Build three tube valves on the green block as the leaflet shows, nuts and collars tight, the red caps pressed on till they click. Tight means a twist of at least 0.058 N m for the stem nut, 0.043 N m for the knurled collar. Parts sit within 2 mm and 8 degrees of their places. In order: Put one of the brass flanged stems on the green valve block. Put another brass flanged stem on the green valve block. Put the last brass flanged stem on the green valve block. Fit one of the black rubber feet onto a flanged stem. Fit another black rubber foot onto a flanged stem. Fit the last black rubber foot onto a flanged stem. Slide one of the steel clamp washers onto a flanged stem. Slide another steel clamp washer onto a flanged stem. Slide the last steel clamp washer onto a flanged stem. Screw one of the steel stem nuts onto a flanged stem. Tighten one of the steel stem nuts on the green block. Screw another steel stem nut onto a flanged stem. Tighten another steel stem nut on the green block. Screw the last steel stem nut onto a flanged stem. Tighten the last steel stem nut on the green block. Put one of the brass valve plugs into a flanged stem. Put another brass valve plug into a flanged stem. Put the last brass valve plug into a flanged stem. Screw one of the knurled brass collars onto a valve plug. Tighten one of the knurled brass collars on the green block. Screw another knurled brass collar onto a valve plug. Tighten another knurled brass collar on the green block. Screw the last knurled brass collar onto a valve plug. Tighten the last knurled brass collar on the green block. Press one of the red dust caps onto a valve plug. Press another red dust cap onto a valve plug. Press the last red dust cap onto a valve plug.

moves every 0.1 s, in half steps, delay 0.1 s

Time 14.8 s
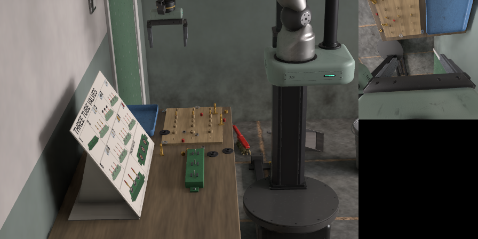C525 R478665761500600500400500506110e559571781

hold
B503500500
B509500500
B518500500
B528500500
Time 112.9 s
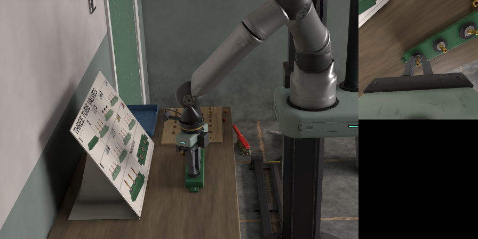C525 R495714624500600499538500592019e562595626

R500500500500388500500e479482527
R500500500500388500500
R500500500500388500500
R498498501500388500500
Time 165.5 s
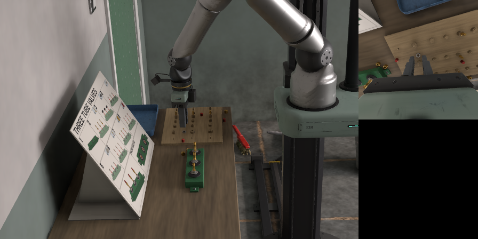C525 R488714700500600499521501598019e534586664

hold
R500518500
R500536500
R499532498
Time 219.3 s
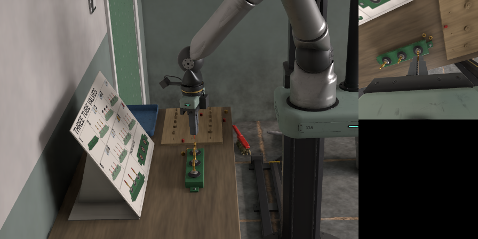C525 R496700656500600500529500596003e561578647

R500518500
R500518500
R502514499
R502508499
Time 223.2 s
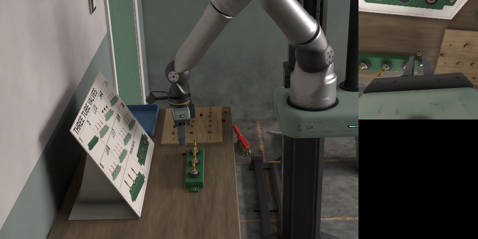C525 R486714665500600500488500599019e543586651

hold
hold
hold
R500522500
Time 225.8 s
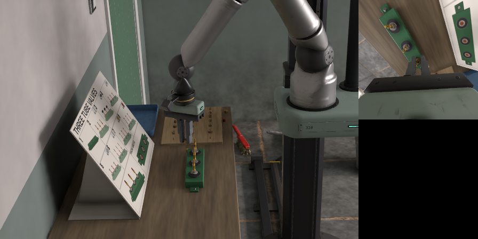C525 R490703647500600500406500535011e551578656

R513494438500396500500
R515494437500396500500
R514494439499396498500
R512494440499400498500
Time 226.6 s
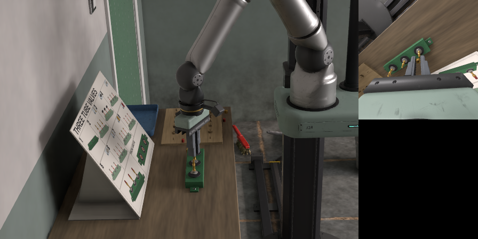C525 R495701623500600500449500414011e550578658

hold
hold
hold
R500512500501500502500
R502522499
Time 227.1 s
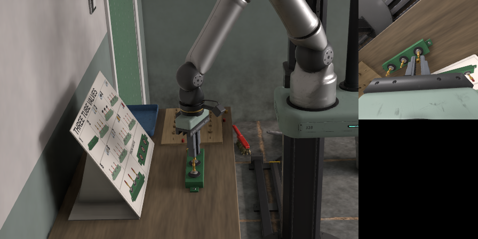C525 R496701623500600500450500413011e550578658

R501524497501500502500
R500518500
R500516500
R500514500
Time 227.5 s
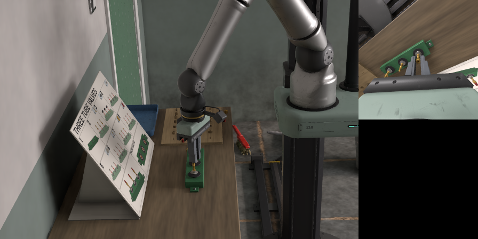C525 R496705623499600501450500413011e548580656

R500514500
R500512500
R500508500
hold
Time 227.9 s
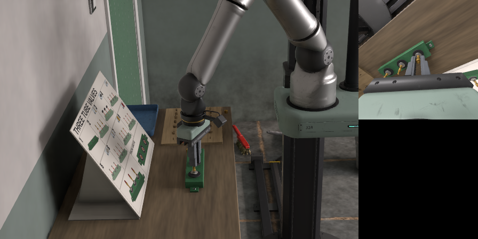C525 R496708623499600501450500413011e547581655

hold
R500504500500548500500
R497504499500596500500e520508464
R496504498502612499500
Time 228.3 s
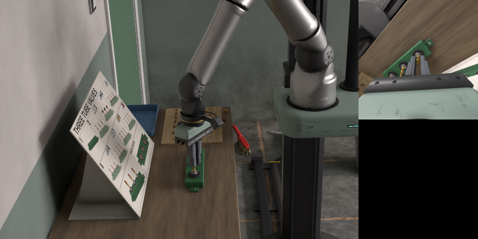C525 R495708623499600501430500429011e547582653

R497504499502614499500
R497504499500614500500
R497504499500614500500
R497504502500616500500
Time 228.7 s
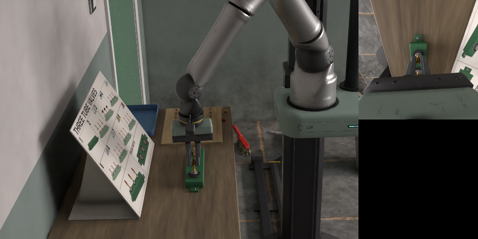C525 R495708623500600501400500507011e552584646

R497504502500614500500
R497504502500614500500e521518461
R498504504502614499500
R498504504502614499500
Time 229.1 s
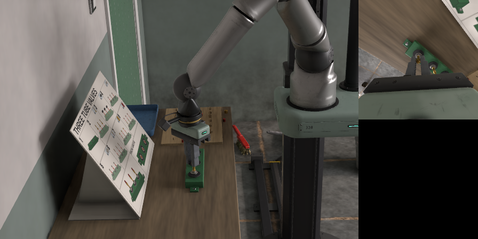C525 R494708623502600500442501581011e556586638

R499504506500614500500
R500504504500614500500
R502504503500614500500
R502504503500614500500e526526462
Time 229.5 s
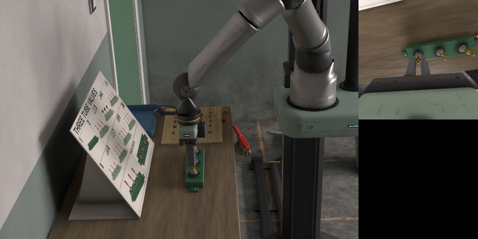C525 R494708624502600499524501597011e560590632

R502504503500616500500
R504504502502614499500
R504504502502614499500
R503504501501614502500
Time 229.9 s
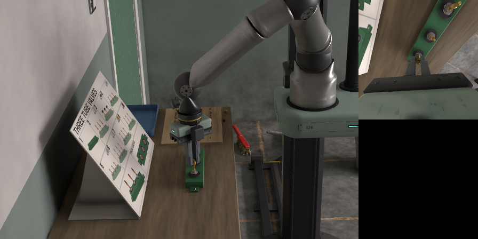C525 R494708624501600498590500544011e566595624

R504504500501614502500
R504504500500614500500e527538464
R504504500500614500500
R503504498500616500500
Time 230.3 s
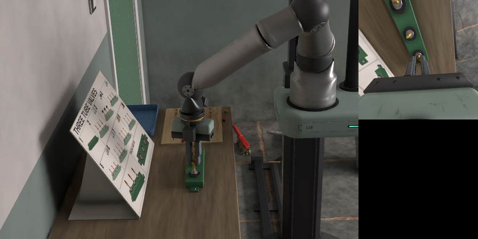C525 R495708624499600498591500459011e572601618

R503504498500606500500
R502504499502566499500
hold
R500504500500504500500
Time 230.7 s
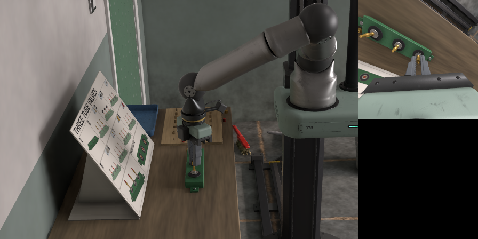C525 R496708624498600499551501414011e576608613

hold
R500500500
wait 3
R500500500500500500510
R500500500500500500509
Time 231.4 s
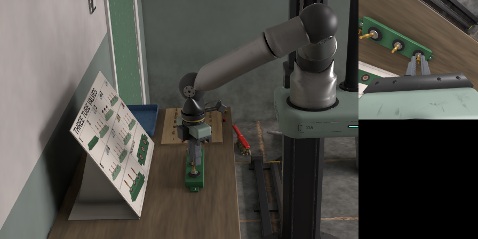C525 R496708624498600499550500413011e576608613

hold
hold
R500500500500496500500
R498500501500462500500
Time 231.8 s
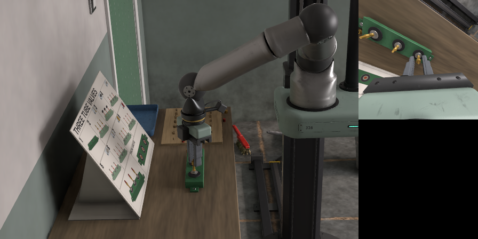C525 R496708624498600499550500413020e576608613

R498502501502418499500
R497502502502394499500
R497500499500390500500e476470526
R497498499499390498500
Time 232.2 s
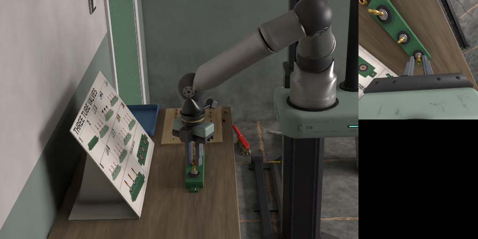C525 R495709624499600499587501451020e573603616

R497500499500388500500
R496500500500388500500
R499498498500390500500e480476529
R499498498500390500500
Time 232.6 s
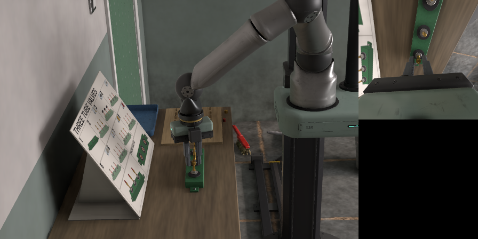C525 R495709624500600499594500534020e567596623

R499500498500388500500
R499500498500390500500
R501500497500390500500
R501500497501390502500
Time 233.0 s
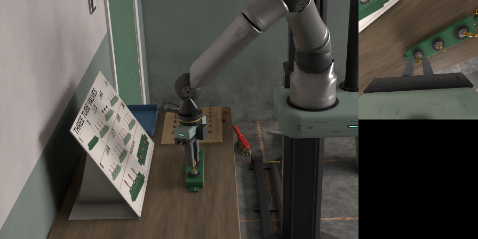C525 R494709624501600499536500593020e562591630

R502500499500390500500
R502498499500388500500e482486528
R500498500500388500500
R502500499500390500500
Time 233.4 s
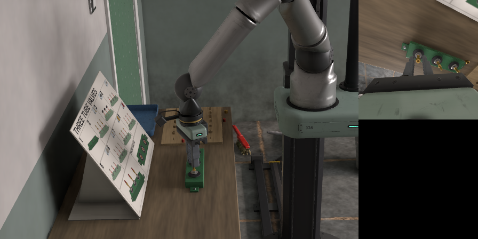C525 R494708623500600500452500588020e558587637

R500500500500390500500
R503500501500390500500
R503500501500390500500
R498500501500390500500
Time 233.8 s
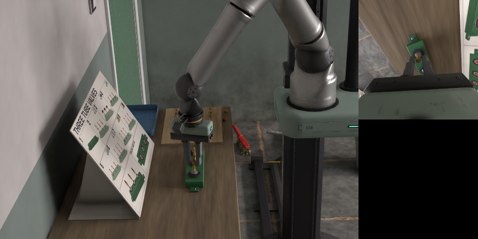C525 R495708623500600500402500522020e553584645

R498500501500392500480
R500500500498428501500
R500500500498474501500
R502500499500496500500
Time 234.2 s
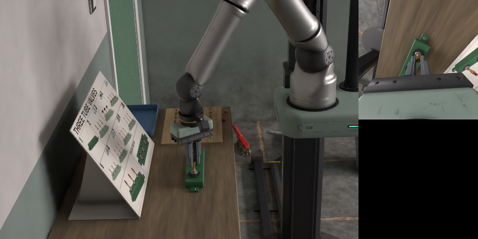C525 R495708624500600500413500450011e548582652

hold
hold
R500500500499548498500
R500500500499594498500
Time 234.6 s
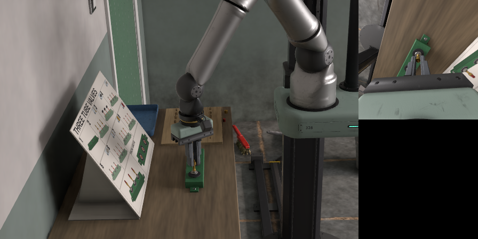C525 R495708623500600500414500449011e548582652

R500500500500608500500e526508462
R500500500500608500500
R500500500502608499500
R500500500502608499500
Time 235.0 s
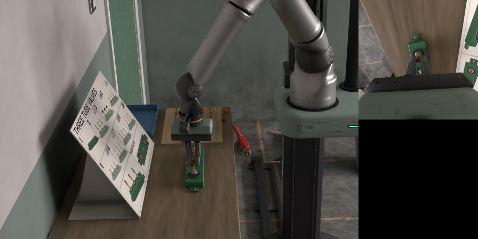C525 R495708623500600500403500524011e553584645

R500500500500608500500
R500500500500608500500
R500500500500608500500
R500500500501608502500e527520460
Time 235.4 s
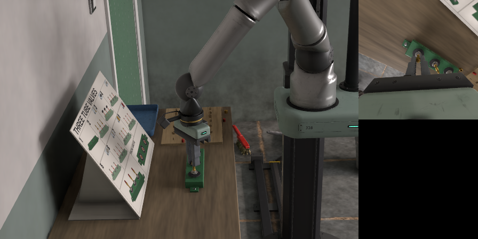C525 R495708624500600500453500588011e558586638

R500502500501608502500
R500502500500608500500
R500500500500608500500
R500500500500608500500
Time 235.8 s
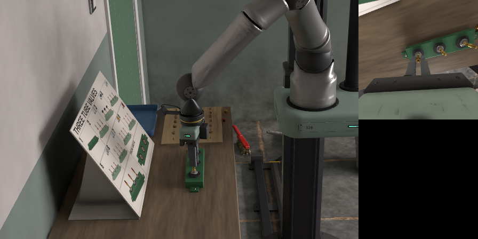C525 R495708623500600500534500594011e563591630

R500500500500608500500e523530465
R500500500500608500500
R500500500500608500500
R500502500500608500500
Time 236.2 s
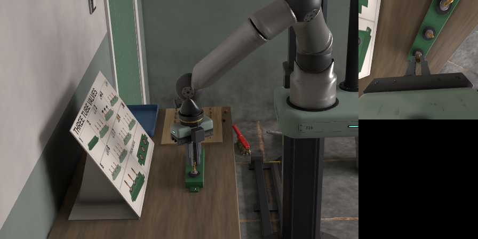C525 R495708623500600500593500538011e568597622

R500502500500608500500
R500500500501608502500e520536468
R500500500500608500500
R500502500500608500500
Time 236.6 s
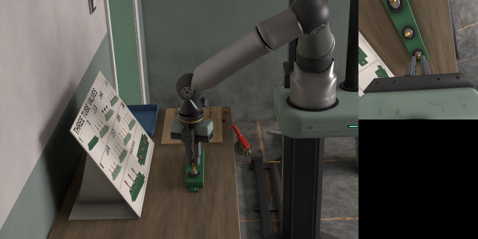C525 R495708623500600500590500456011e572604616

R501502502500608500500e515538474
R500500500500600500500
R500500500500562500500
hold
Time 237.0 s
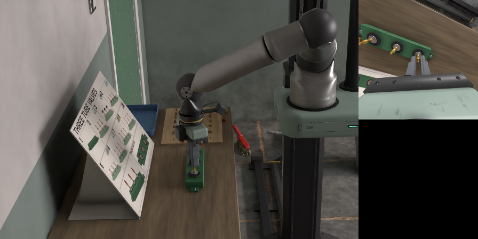C525 R495708623500600500530500405011e576611611

hold
R500500500502500499500
hold
hold
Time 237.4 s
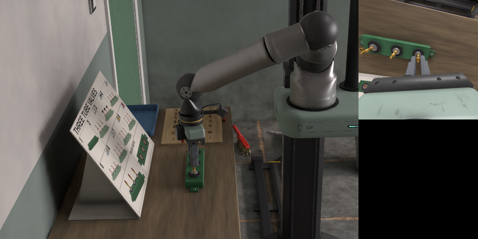C525 R495708623500600500521500402011e576612610

R500500500500500500510
R500500500500500500509
hold
hold
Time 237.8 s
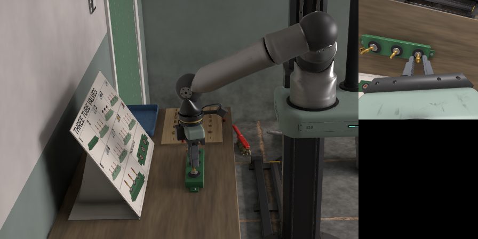C525 R495709623500600500521500402020e576612610

R500500500500492500500
R500500500500454500500
R500500500500412500500e492474517
R498498501500396500500
